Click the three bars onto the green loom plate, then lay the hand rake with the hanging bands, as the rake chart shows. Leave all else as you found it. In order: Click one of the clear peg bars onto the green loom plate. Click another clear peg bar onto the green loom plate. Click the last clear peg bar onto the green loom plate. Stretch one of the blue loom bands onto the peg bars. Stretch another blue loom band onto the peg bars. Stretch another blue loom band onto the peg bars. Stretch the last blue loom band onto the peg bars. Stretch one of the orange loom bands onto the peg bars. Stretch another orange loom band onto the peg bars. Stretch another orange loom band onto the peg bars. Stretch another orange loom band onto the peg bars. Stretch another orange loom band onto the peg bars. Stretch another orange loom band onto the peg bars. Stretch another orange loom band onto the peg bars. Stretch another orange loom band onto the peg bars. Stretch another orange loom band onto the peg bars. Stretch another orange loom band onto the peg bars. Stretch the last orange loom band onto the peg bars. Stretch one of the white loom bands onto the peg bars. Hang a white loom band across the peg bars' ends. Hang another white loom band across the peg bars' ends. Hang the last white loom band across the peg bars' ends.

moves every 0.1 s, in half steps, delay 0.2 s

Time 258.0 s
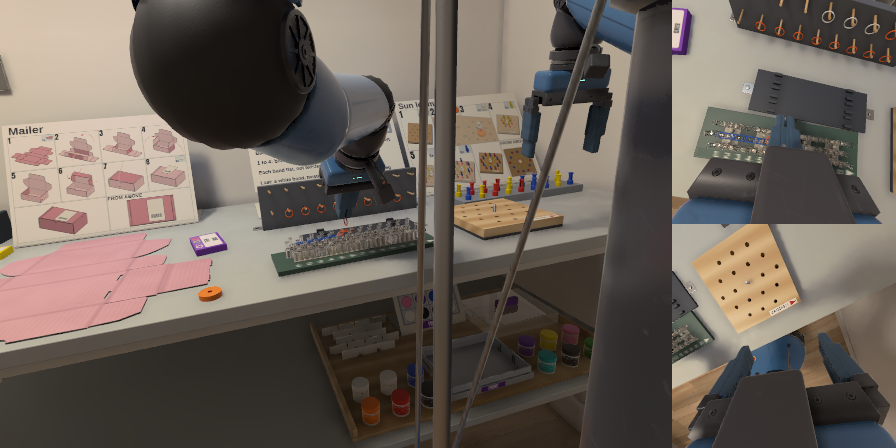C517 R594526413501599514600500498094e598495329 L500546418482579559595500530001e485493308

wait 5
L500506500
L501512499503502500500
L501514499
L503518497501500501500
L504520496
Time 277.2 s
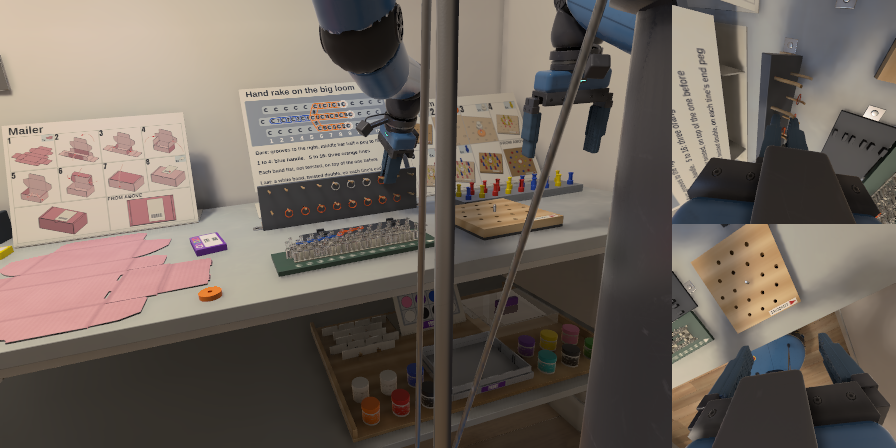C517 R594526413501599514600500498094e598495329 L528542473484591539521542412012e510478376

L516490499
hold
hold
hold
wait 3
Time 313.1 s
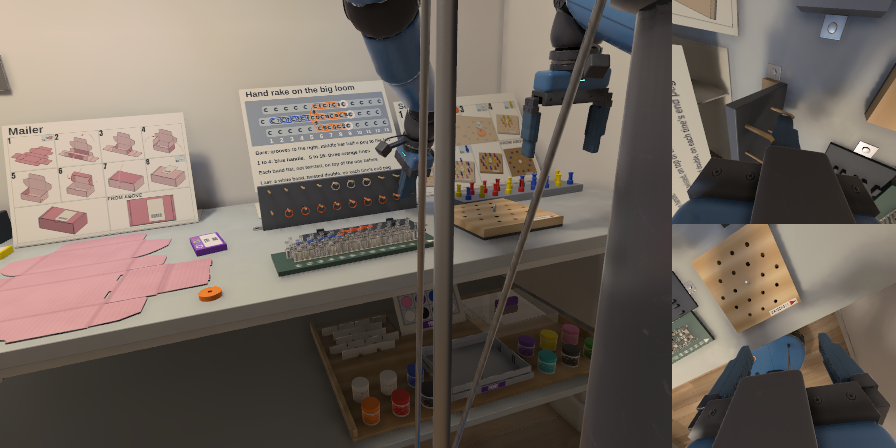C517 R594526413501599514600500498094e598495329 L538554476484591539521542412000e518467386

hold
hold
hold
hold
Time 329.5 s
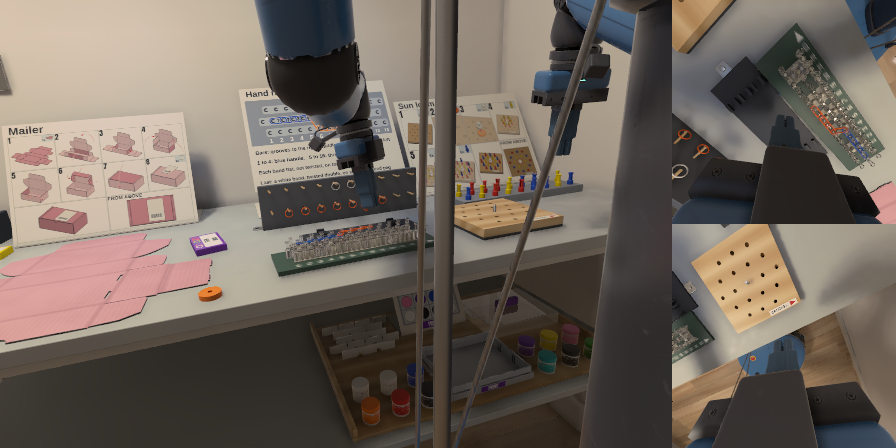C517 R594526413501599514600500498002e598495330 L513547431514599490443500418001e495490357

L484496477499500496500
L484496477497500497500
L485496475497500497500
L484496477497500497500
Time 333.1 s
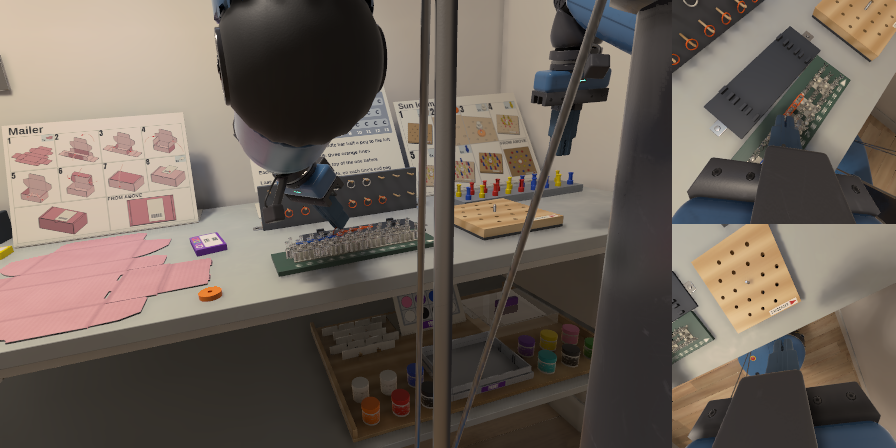C517 R594526413501599514600500498002e598495329 L499550413544578545572500430001e495494311

L509498492498500504500
L509500492497500503500
L509500492496500504500
L507500493493500507500
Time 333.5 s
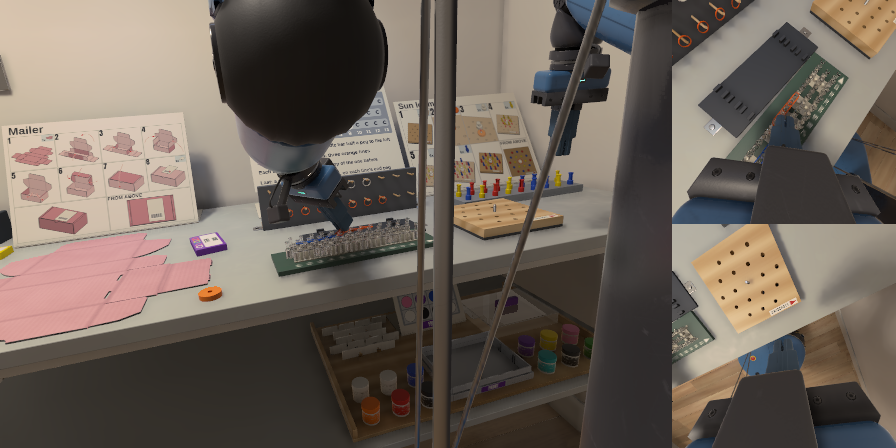C517 R594526413501599514600500498002e598495329 L501550412542579544572500430001e495494309

L506502495490500509500
L506500497488502511500
L504500499488500511500
L503502500488500511500
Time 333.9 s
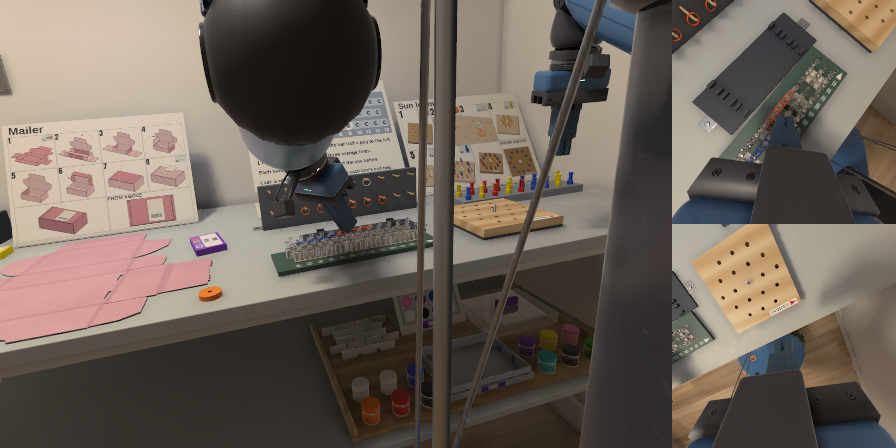C517 R594526413501599514600500498002e598495329 L502551410538584539572500430001e494494309

L503502497488500511500
L503500497488500511500
L503500497488500511500
L503502497488500511500
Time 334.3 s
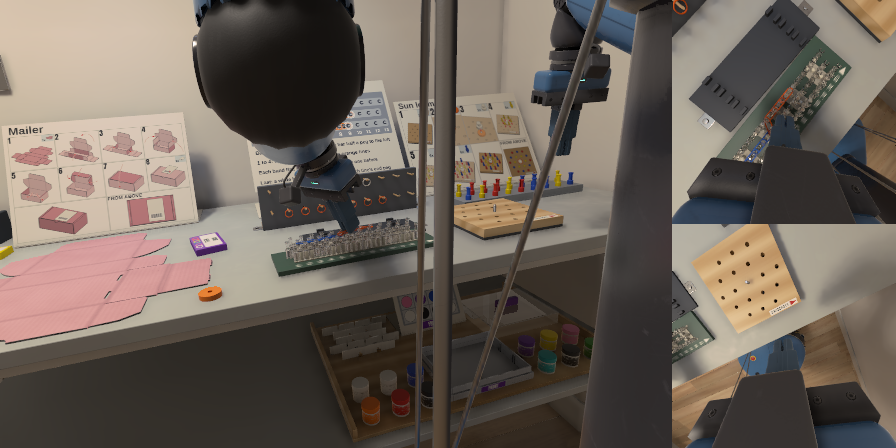C517 R594526413501599514600500498002e598495329 L503551410530590531572500430001e492494312

L504502499488500511500
L504500499487500512500
L503502497487500512500
L503502497488500511500
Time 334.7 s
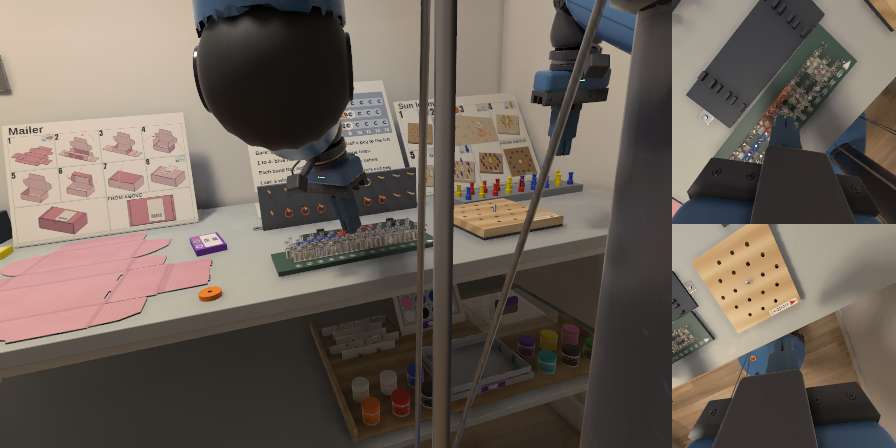C517 R594526413501599514600500498002e598495329 L504551410522595523572500430001e491495316

L504500496488500511500
L503500497488502511500
L503502497488500511500
L504502496488500511500
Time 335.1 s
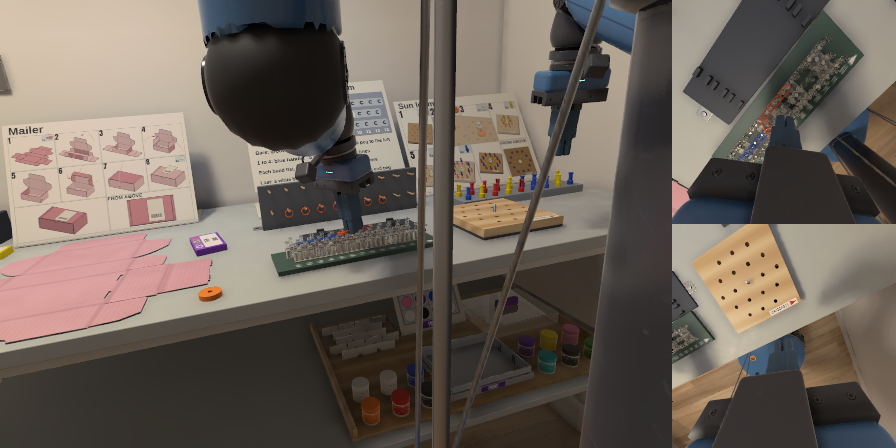C517 R594526413501599514600500498002e598495329 L504552409513598514572501430001e491495321

L503500497488500511500
L503500497487500509500
L503502497488500508500
L500502494494500505500
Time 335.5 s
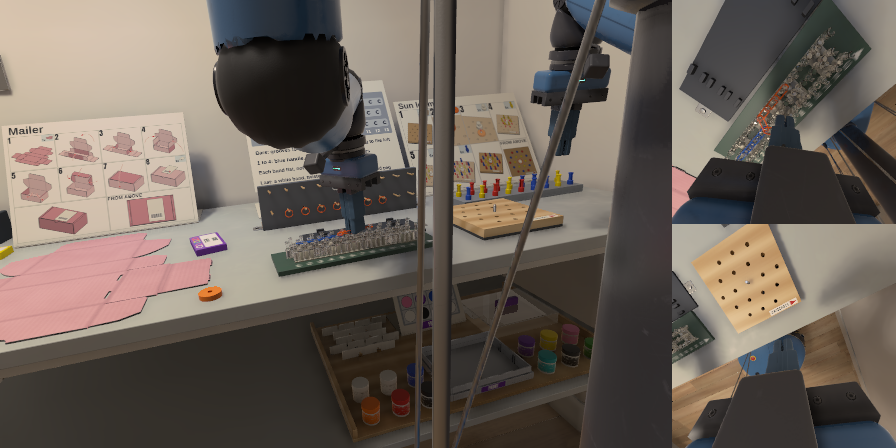C517 R594526413501599514600500498002e598495329 L505552409506600507571501430001e491495326

L496500493
L495500491500504500500
L495500491500508500500
L498500491500520500500
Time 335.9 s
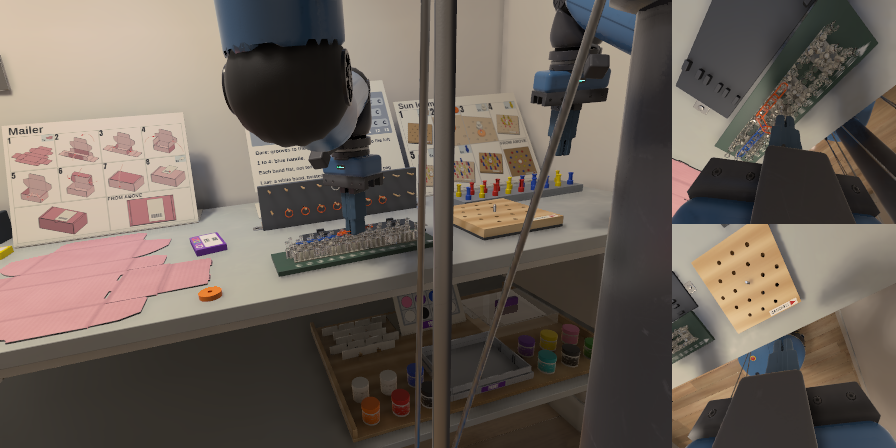C517 R594526413501599514600500498002e598495329 L505553408500600501571500430001e491495328

L500500492500532500500
L502500493499546501500
L503500492497560500500
L503500489499568499500
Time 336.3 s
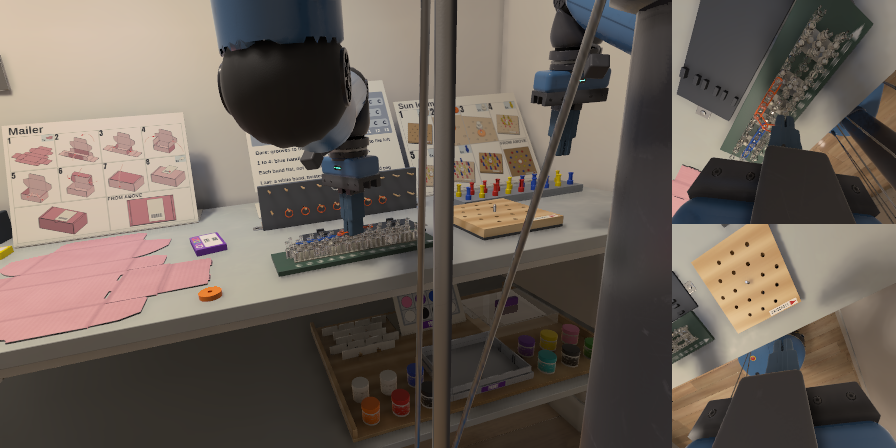C517 R594526413501599514600500498002e598495329 L504553406500600501560501420001e491495327

L502500487500570500500
L502500490500572500500
L500498492500572500500
L499498490500572500500
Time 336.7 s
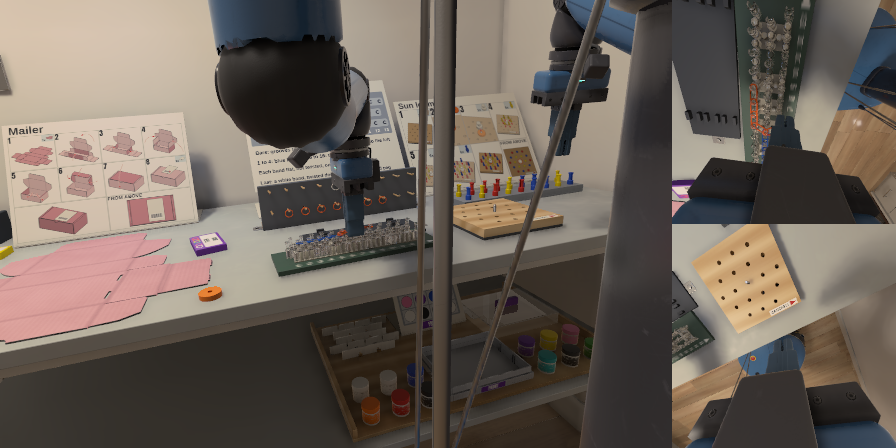C517 R594526413501599514600500498002e598495329 L504553405500600500515500401001e491495325

L498500489500572500500
L496500490499572499500
L496498490499572499500
L495498491500572500500
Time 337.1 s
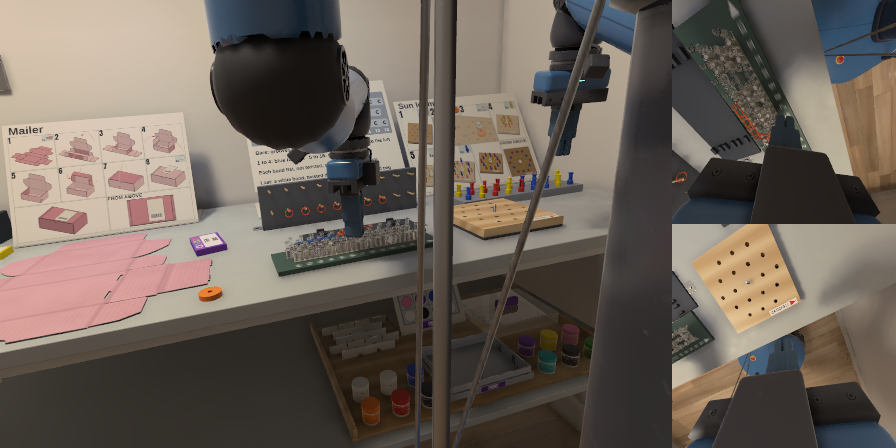C517 R594526413501599514600500498002e598495329 L504553403500600501461501408001e491495324

L493500493500572500500
L493500493500568500500
L495500494500560500500
L496502496500542500500
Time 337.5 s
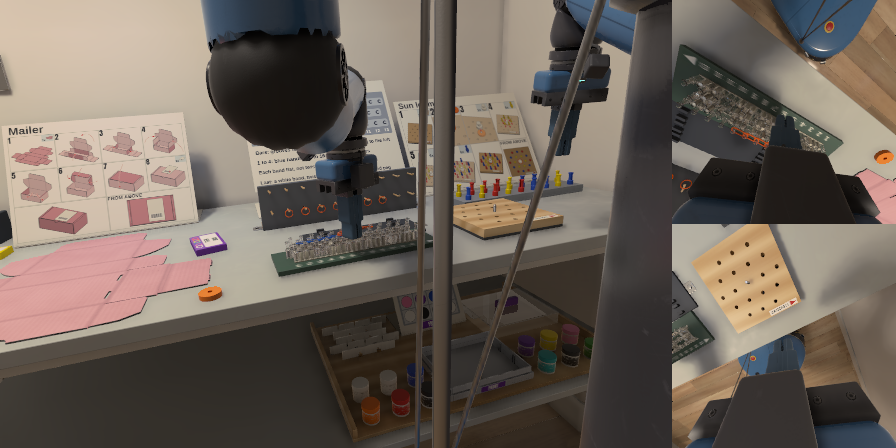C517 R594526413501599514600500498002e598495329 L503553402501600500419501442001e490495322

L497504497499522501500
L494504497499510501500
L494502497500506500500
L493502495
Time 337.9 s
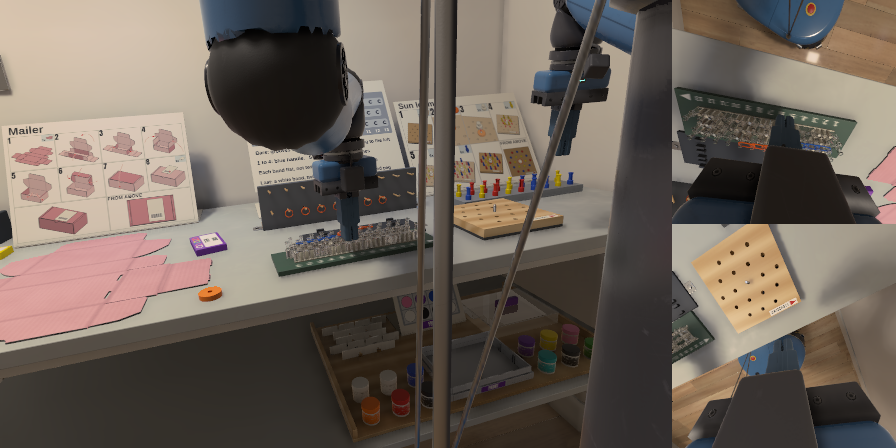C517 R594526413501599514600500498002e598495329 L502553401500600500404500471001e490495322

L492500494
L493500495
hold
hold
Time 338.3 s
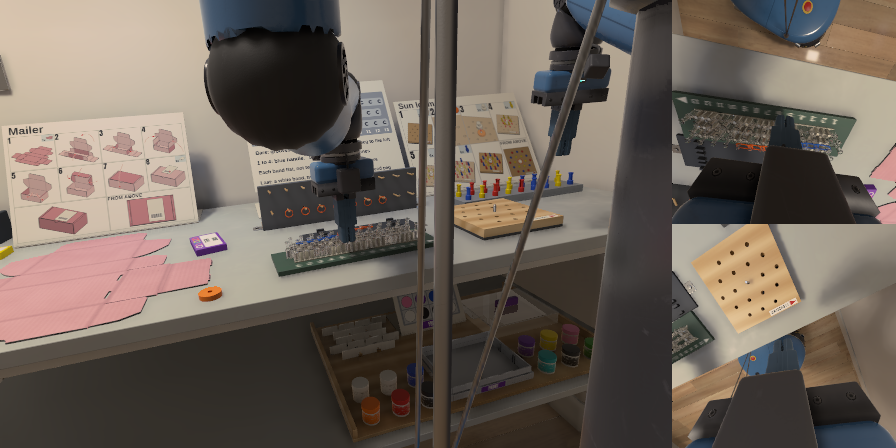C517 R594526413501599514600500498002e598495329 L500553401500600500404500473001e490495321

L499500496499500501506
hold
L500500497
L503500500
L507498502
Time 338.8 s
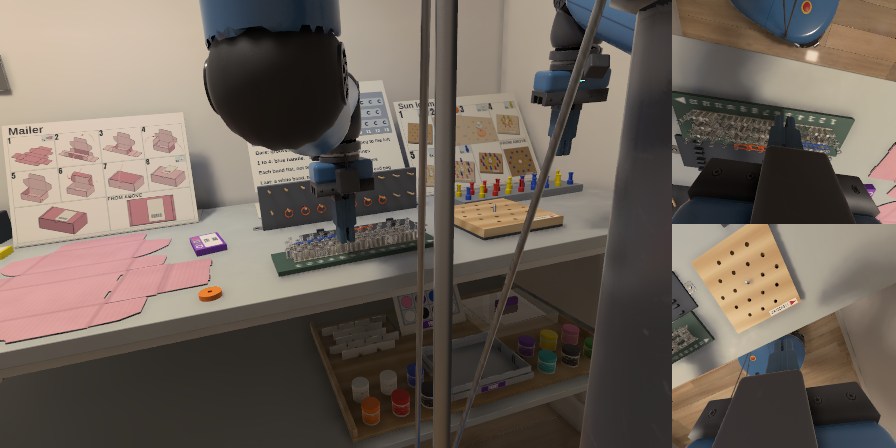C517 R594526413501599514600500498002e598495329 L500554401500600500404500474004e490495321

L510498502
L508498500
L506496500
L503492497
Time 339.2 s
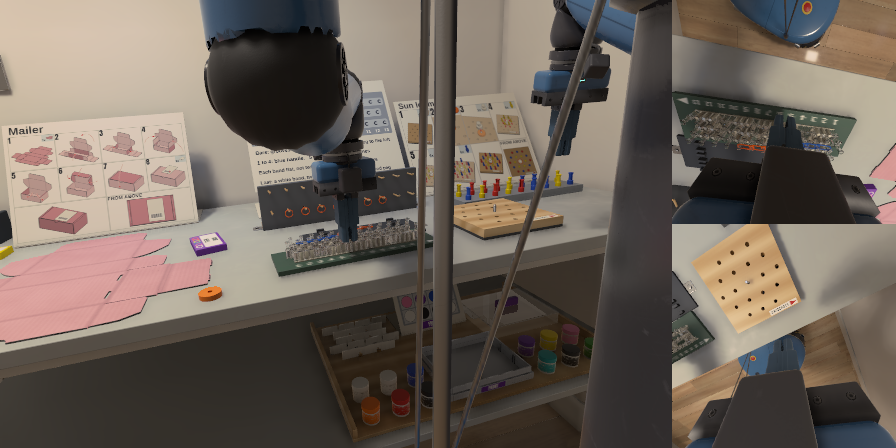C517 R594526413501599514600500498002e598495329 L501553401500600500404500473004e490495322

L502492496501508499500
L500494497503512500500
L497492503507500507500
L495490510515486516500
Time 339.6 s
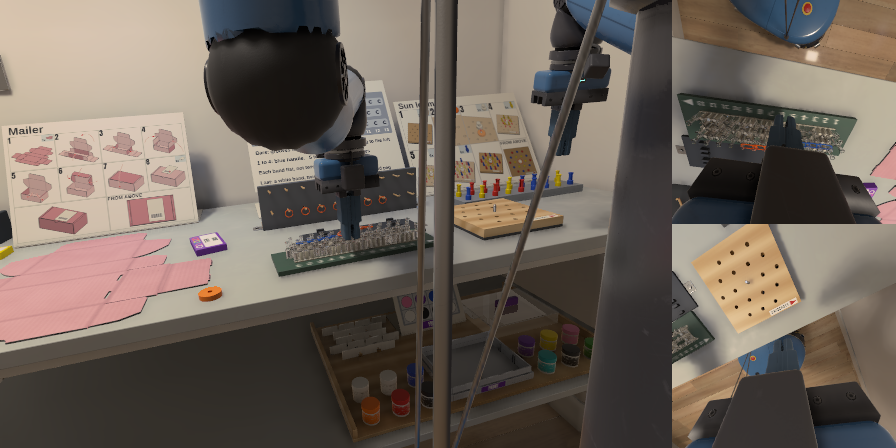C517 R594526413501599514600500498002e598495329 L502552401500600500403500476004e490495321

L494494517529470525500
L489494521541460530500
L486494523550456530500
L488494525553458528500
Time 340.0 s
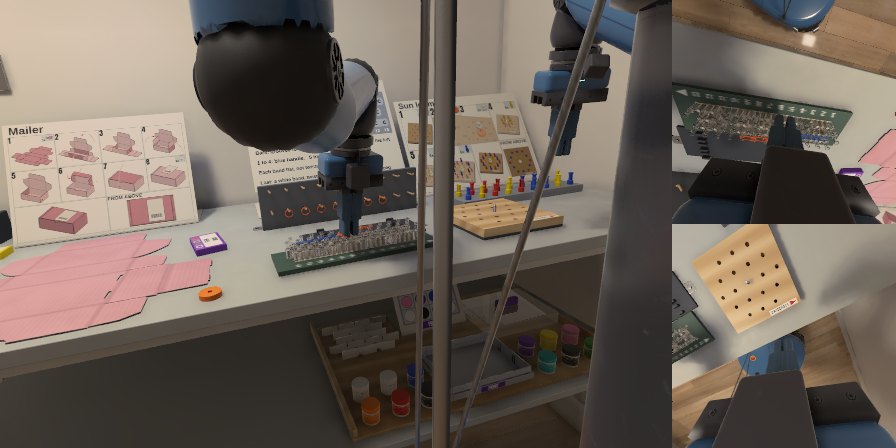C517 R594526413501599514600500498002e598495329 L502551402491599509405494470004e489495318

L488496525551462523500
L488496522545470519500
L492502512529482511500
L497508506514492503500
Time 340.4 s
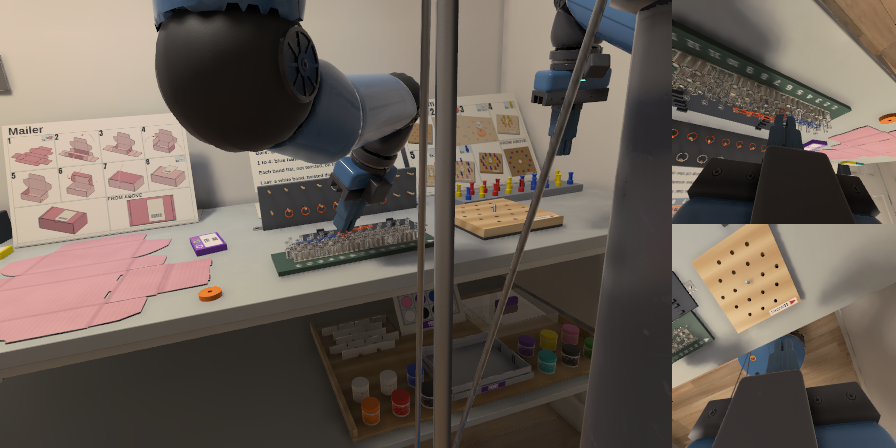C517 R594526413501599514600500498002e598495329 L499550407463585537422493438004e485494314

L499512501504498502500
L500512500
L501512499
L500504500
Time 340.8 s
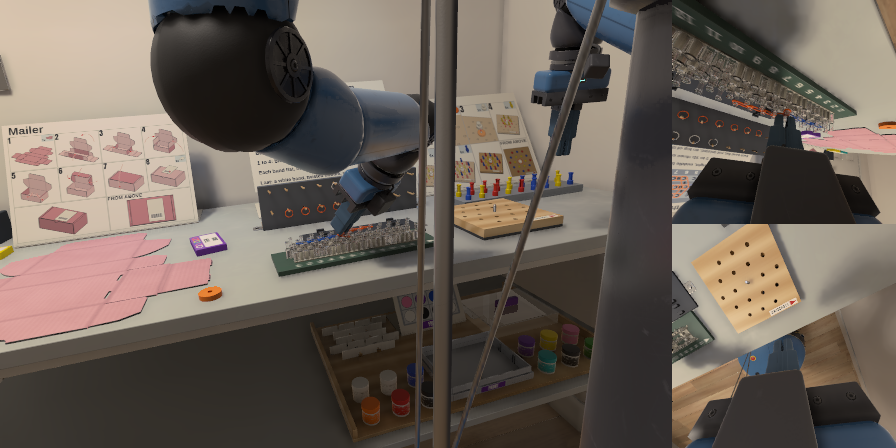C517 R594526413501599514600500498002e598495329 L498551410452574547430500429004e484494315

L500494500
L500486500
L500482500
L500482500
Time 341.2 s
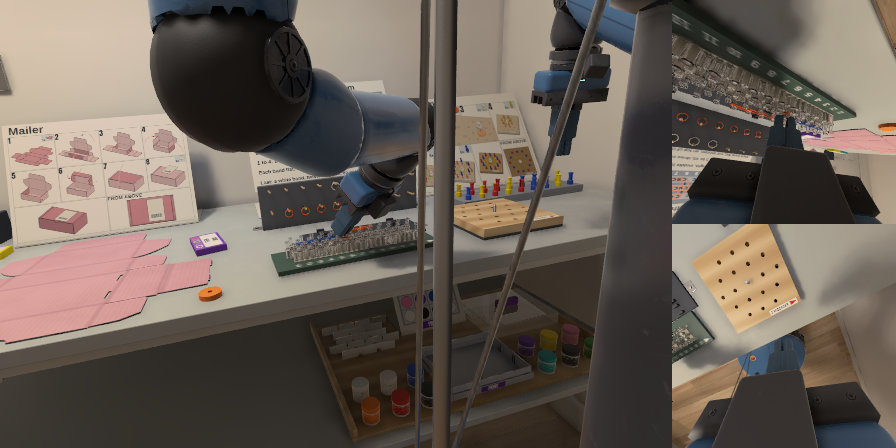C517 R594526413501599514600500498002e598495329 L498551410452574547430500429004e484494315

L500490500
L500496500
hold
hold
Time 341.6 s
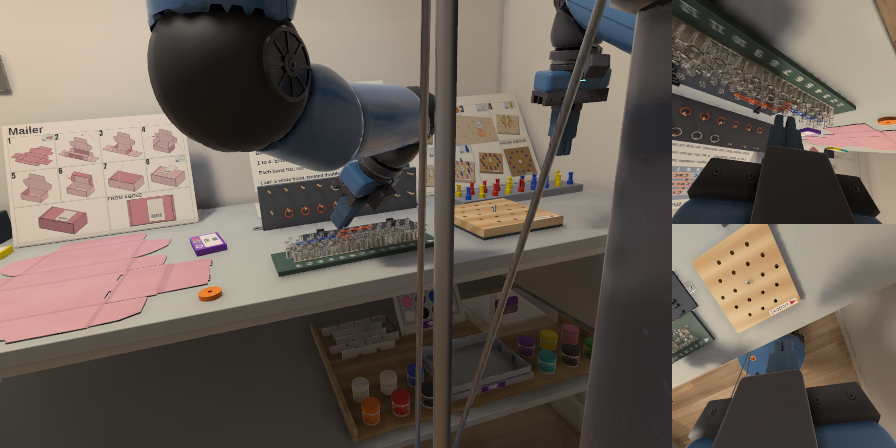C517 R594526413501599514600500498002e598495329 L498548410453574547430500429004e484494315

L504482504500498497495
L511466515503494494500
L525468536508484485500
L541482560511476474500
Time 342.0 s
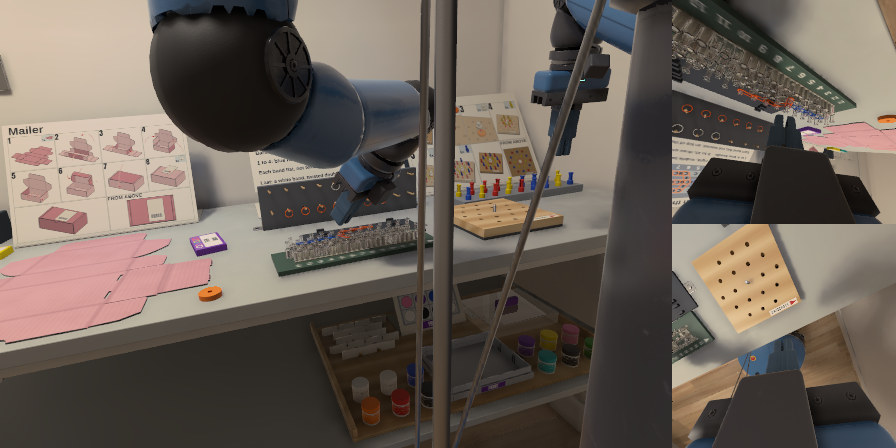C517 R594526413501599514600500498002e598495329 L498545411453575547431501428004e484494315

L549490574513470467500
L552494580514468465500
L553494579513468467500
L552492577511466465500
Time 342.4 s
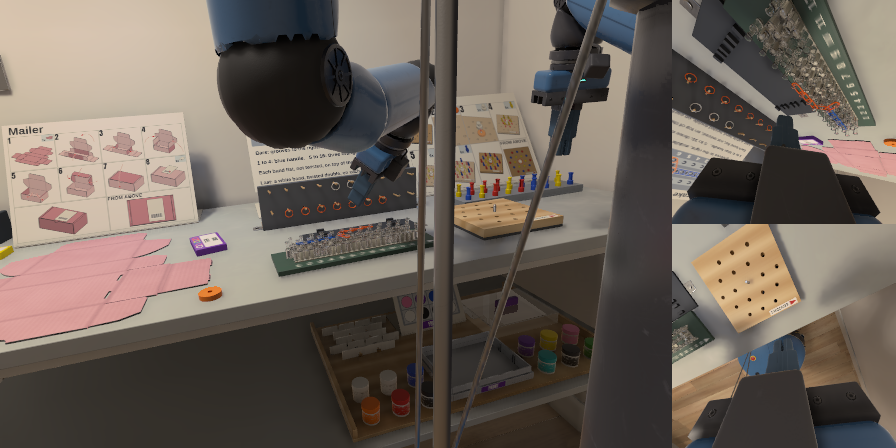C517 R594526413501599514600500498002e598495329 L508542424460580545448521417000e491495326

L551492579511466465500
L551494579510466466500
L551494579509464465500
L549494577507464466512
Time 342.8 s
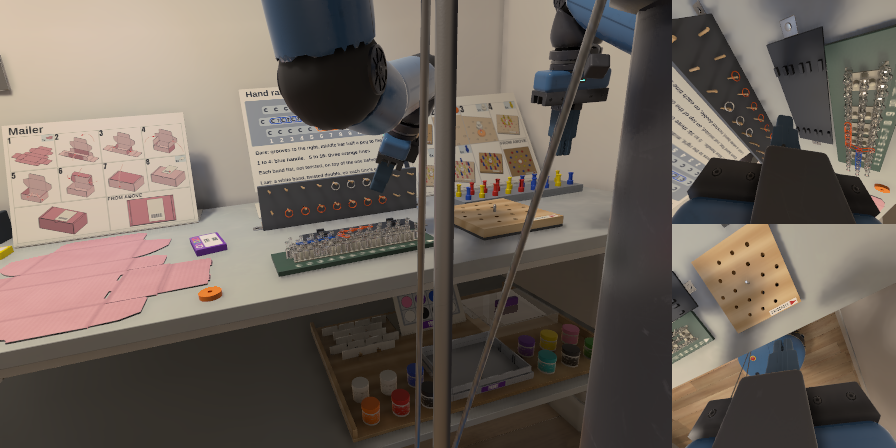C517 R594526413501599514600500498002e598495329 L519540442470585543479538410000e500493343

L542500573504468469500
L534508567504474475500
L519518548504482483500
L506528530502492490500
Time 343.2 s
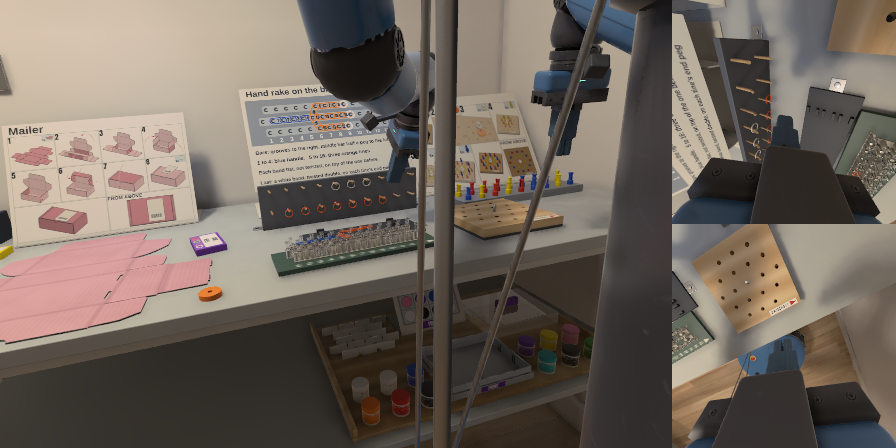C517 R594526413501599514600500498002e598495329 L530540459481590540513542410000e507487361

L496534520
L492530512
L495516507
L499506501
